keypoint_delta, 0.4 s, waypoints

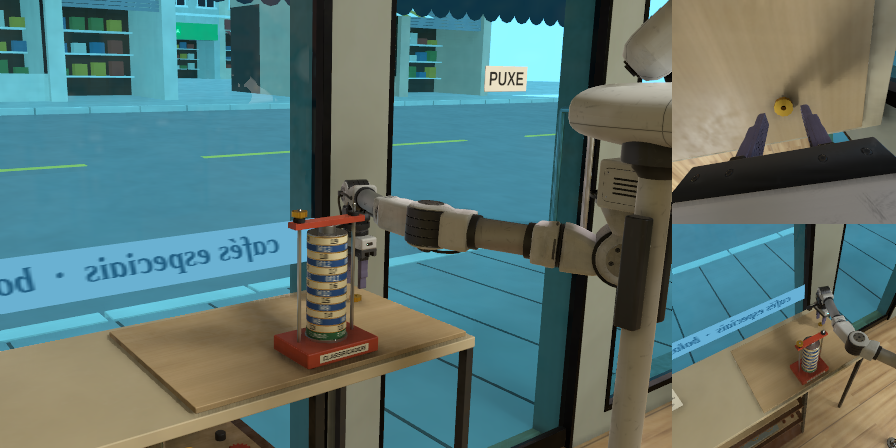R 55 517 1715, 0 100 0, -58 0 81, 46. Base. Camera 583, 0 21 98, 100 -1 0

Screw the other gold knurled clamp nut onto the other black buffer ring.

R502536500499500500499500500 B500500500
